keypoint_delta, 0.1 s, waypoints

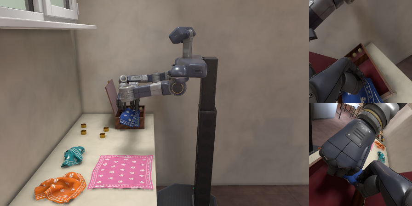R -238 591 1781, 0 100 0, 2 0 -100, 0, tips 17 34 123, 21 47 125, 4 44 124, -12 47 122, -27 49 109. L -137 593 1784, 0 100 0, 2 0 -100, 0, tips 15 -34 123, 21 -48 125, 3 -46 125, -13 -47 122, -28 -49 110. Base. Camera 1542, 0 29 96, 100 0 0

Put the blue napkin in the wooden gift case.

R500508510499499502499499502t503536482i496478489m501492495r500501500l500501500 L500507510499500502499500502t505465483i497522488m502510494r500499500l500499500 B500500500
